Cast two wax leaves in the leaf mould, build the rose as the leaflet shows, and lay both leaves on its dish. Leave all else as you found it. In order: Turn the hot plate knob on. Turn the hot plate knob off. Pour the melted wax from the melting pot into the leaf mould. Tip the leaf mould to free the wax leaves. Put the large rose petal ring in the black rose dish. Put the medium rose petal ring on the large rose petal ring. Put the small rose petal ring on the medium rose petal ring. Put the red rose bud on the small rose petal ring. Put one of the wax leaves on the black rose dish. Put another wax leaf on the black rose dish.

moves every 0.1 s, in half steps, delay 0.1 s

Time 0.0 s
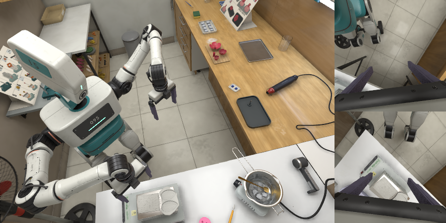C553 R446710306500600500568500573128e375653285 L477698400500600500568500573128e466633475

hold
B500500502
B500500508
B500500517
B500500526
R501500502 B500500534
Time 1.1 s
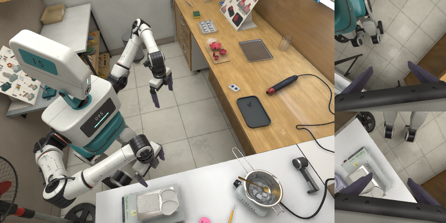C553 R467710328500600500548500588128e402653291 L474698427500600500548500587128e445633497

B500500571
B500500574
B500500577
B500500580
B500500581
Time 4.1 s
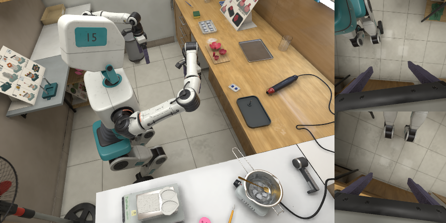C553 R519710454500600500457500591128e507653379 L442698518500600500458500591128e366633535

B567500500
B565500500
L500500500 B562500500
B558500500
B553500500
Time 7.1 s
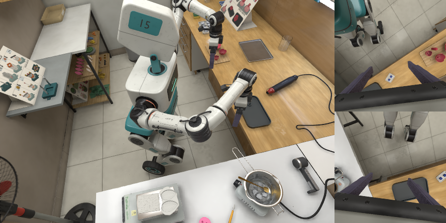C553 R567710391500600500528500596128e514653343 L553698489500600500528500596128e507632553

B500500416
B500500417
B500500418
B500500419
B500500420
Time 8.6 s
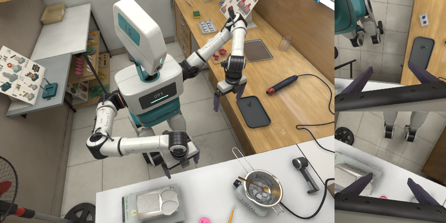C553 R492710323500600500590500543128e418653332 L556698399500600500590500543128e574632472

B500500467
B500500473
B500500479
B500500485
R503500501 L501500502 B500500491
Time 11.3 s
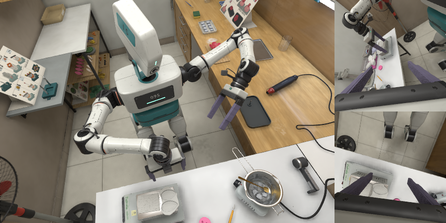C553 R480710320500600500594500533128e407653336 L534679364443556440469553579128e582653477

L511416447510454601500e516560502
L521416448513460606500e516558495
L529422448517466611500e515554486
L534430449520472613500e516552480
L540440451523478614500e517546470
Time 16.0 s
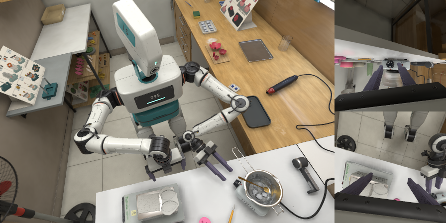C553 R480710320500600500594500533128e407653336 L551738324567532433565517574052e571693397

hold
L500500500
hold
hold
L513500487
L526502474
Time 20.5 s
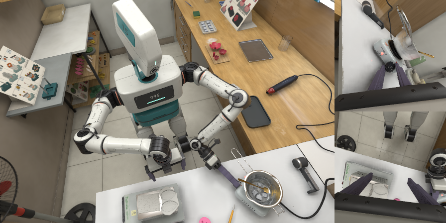C553 R480710320500600500594500533128e407653336 L559740314566531432485417447036e567675391

L504504507552522448500e504504502
L504504507552522448500e500502500
L502504506553522449500e500498500
L500504507551522450506e499492498
L502504506551522453500e500496500
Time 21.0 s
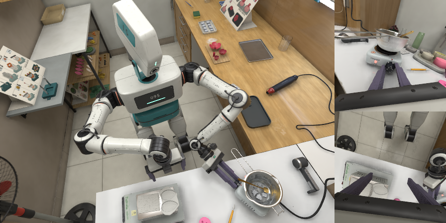C553 R480710320500600500594500533128e407654336 L559740314567531433441469426035e566675391

L503502505542516461506
L504502502528512473519e500494500
L504500502515506486500
hold
L503502501
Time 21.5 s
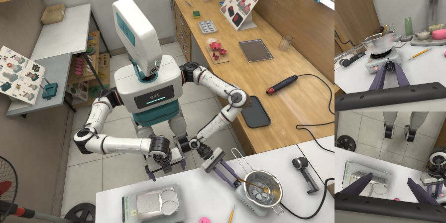C553 R480710320500600500594500533128e407653336 L559740315567532433427513433032e565673390

hold
hold
L498498501
L489496509
L480490520502502499500
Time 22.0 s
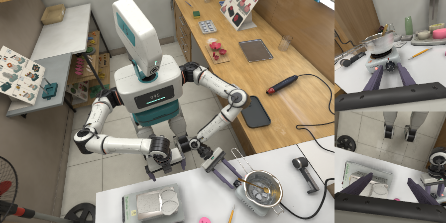C553 R480710320500600500594500533128e407653336 L558740316568532433427513433052e565673390

L465482534
L454478544502500496500
L460482538502500496500
L474488526
L487494513
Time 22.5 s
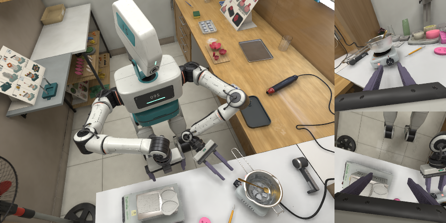C553 R480710320500600500594500533128e407653336 L549735326567532433427516434052e563672389

hold
hold
hold
R500500500500518500500
R500500500500540500500
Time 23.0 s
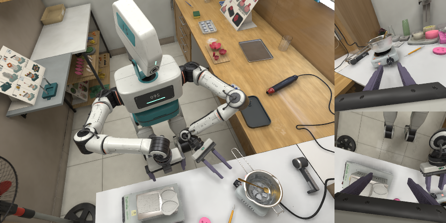C553 R480710320500600500596500528128e407653336 L548735326567532433427516434052e563672388

R500500500500564500500
R500500500500584500500
R500500500500592500500
R500500500500594500500
R500500500500594500500e500482507
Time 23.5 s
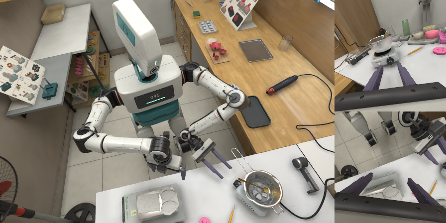C553 R480710320500600500592500462128e407651336 L548735326567532433427516434052e563672388

R500500500500592500500
R500498500500592500500
R500500500500590500500
R500500500499572498500
R504498500501550497487
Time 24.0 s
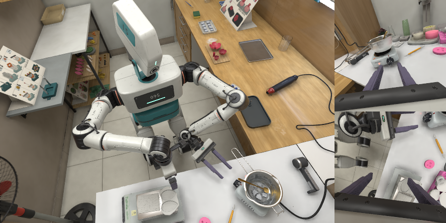C553 R480710320500600500531500405128e407647338 L548735326567532433427516434052e563672388

R518494498500530493500
R538490497499514487462
R561480494496508476500
R578474492497510469460e507496503
R587470491497512466464
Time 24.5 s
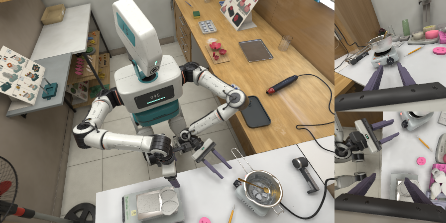C553 R493706319517599498508496400087e409646339 L548735326568532433427516434052e563672388

R587470491497512466467
R587470491496512464500
R587468491498512463488
R587466491499512465500
R586466490499512465493
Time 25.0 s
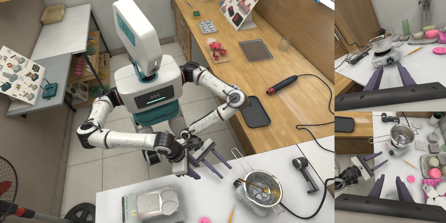C553 R517697317546588492494494400042e413648339 L548735326568532433427516434052e563672388

R584468491499512465500
R584466491498512463500
R584464491499512462500
R583466492501510464500
R566474491499508472500
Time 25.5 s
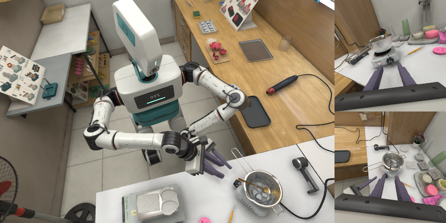C553 R538689314569571486482498402034e417651338 L548735326568532433427516434052e563672388

R546482494500506481497
R522490498500504488500
R507496500
hold
hold
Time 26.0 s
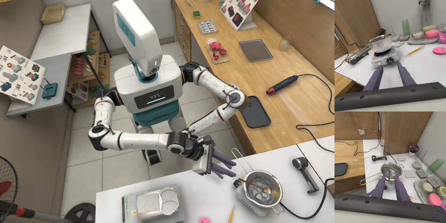C553 R546685313577561483478500402031e421653339 L548735326567532433427516434052e563672388

hold
hold
hold
hold
hold
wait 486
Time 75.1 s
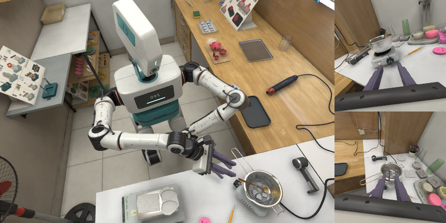C553 R546686313577562483478500402031e421653339 L548735326567532433427516434052e563672388

hold
hold
hold
hold
hold
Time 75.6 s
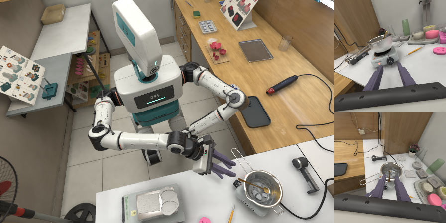C553 R546686313577562483478500402031e421653339 L548735326567532433427516434052e563672388

hold
hold
hold
hold
hold
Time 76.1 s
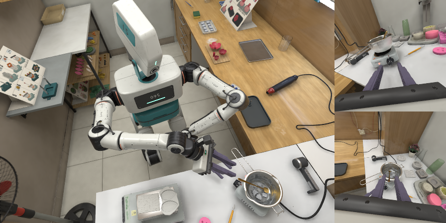C553 R546686313577562483478500402031e421653339 L548735326567532433427516434052e563672388

hold
hold
hold
hold
hold
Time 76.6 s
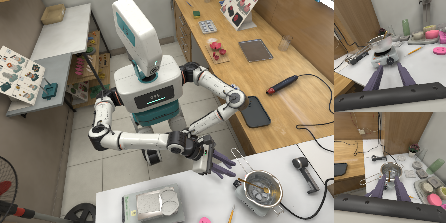C553 R546686313577562483478500402031e421653339 L548735326567532433427516434052e563672388

hold
hold
hold
hold
hold
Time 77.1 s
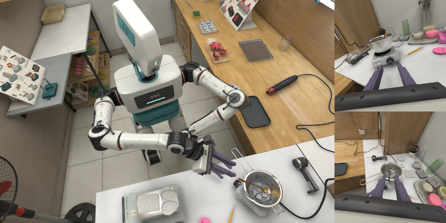C553 R546686313577562483478500402031e421653339 L548735326567532433427516434052e563672388

hold
hold
hold
hold
hold
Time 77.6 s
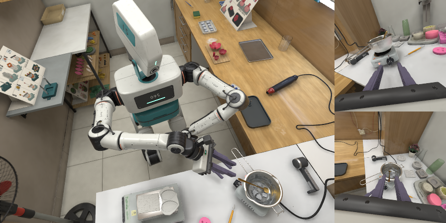C553 R546686313577562483478500402031e421653339 L548735326567532433427516434052e563672388

hold
hold
hold
hold
hold
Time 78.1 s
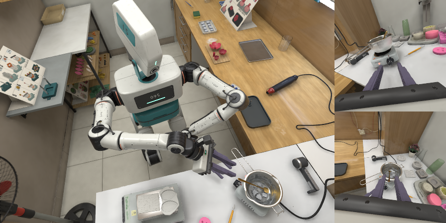C553 R546686313577562483478500402031e421653339 L548735326567532433427516434052e563672388

hold
hold
hold
hold
hold
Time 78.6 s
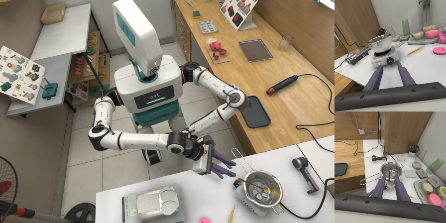C553 R546686313577562483478500402031e421653339 L548735326567532433427516434052e563672388

hold
hold
hold
hold
hold
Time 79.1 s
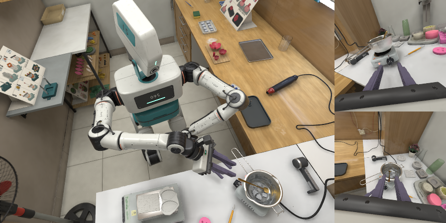C553 R546686313577562483478500402031e421653339 L548735326567532433427516434052e563672388

hold
hold
hold
hold
hold
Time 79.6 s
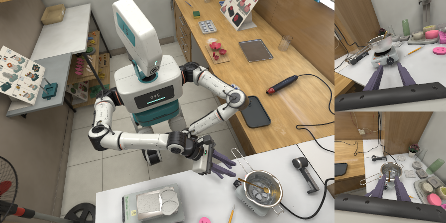C553 R546686313577562483478500402031e421653339 L548735326567532433427516434052e563672388

hold
hold
hold
hold
hold
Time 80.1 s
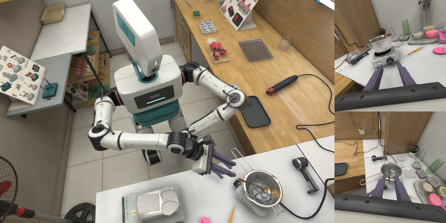C553 R546686313577562483478500402031e421653339 L548735326567532433427516434052e563672388

hold
hold
hold
hold
hold
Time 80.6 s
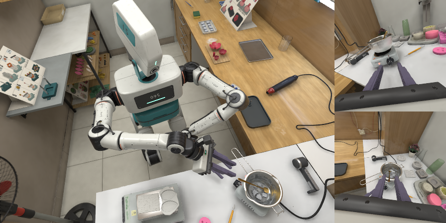C553 R546686313577562483478500402031e421653339 L548735326567532433427516434052e563672388

hold
hold
hold
hold
hold
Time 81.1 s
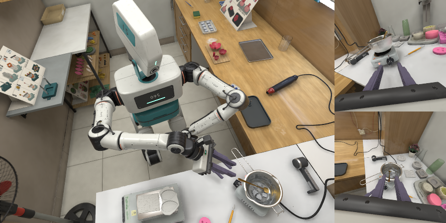C553 R546686313577562483478500402031e421653339 L548735326567532433427516434052e563672388

hold
hold
hold
hold
hold
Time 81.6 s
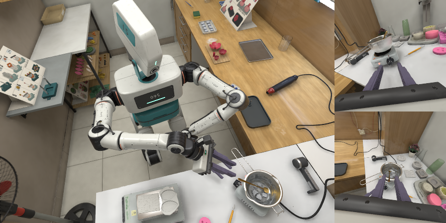C553 R546686313577562483478500402031e421653339 L548735326567532433427516434052e563672388

hold
hold
hold
hold
hold
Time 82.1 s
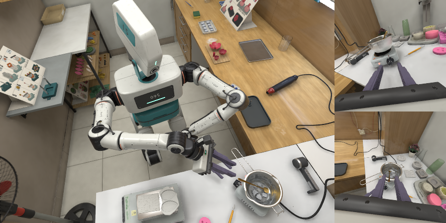C553 R546686313577562483478500402031e421653339 L548735326567532433427516434052e563672388

hold
hold
hold
hold
hold
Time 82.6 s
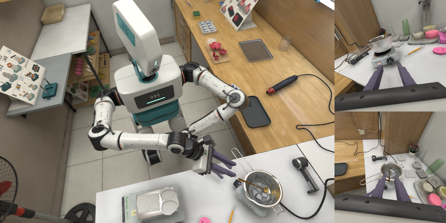C553 R546686313577562483478500402031e421653339 L548735326567532433427516434052e563672388

hold
hold
hold
hold
hold
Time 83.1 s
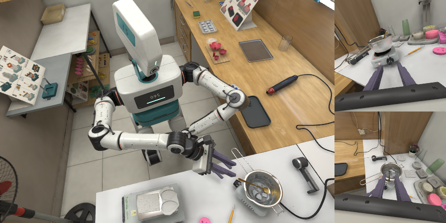C553 R546686313577562483478500402031e421653339 L548735326567532433427516434052e563672388

hold
hold
hold
hold
hold
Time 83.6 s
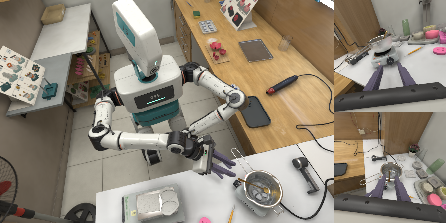C553 R546686313577562483478500402031e421653339 L548735326567532433427516434052e563672388

hold
hold
hold
hold
hold
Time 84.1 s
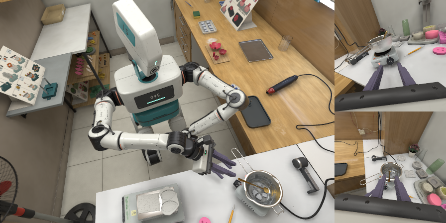C553 R546686313577562483478500402031e421653339 L548735326567532433427516434052e563672388

hold
hold
hold
hold
hold
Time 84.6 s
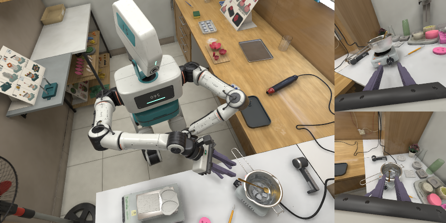C553 R546686313577562483478500402031e421653339 L548735326567532433427516434052e563672388

hold
hold
hold
hold
hold
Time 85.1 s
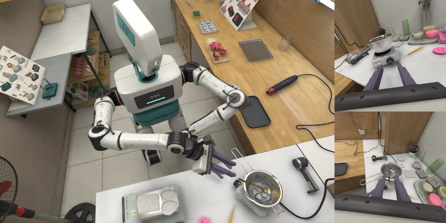C553 R546686313577562483478500402031e421653339 L548735326567532433427516434052e563672388

hold
hold
hold
hold
hold
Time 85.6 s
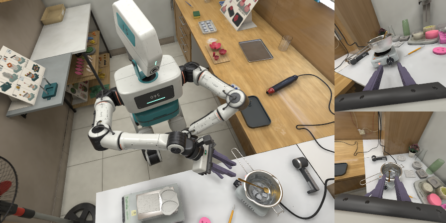C553 R546686313577562483478500402031e421653339 L548735326567532433427516434052e563672388

hold
hold
hold
hold
hold
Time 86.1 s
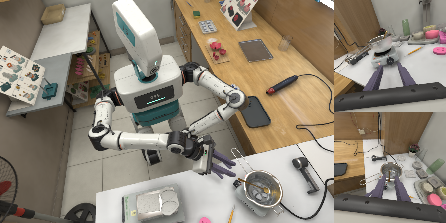C553 R546686313577562483478500402031e421653339 L548735326567532433427516434052e563672388

hold
hold
hold
hold
hold
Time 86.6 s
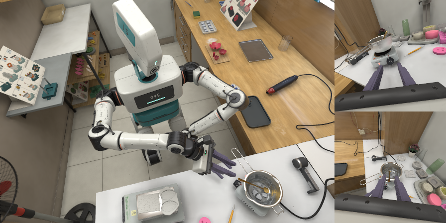C553 R546686313577562483478500402031e421653339 L548735326567532433427516434052e563672388

hold
hold
hold
hold
hold
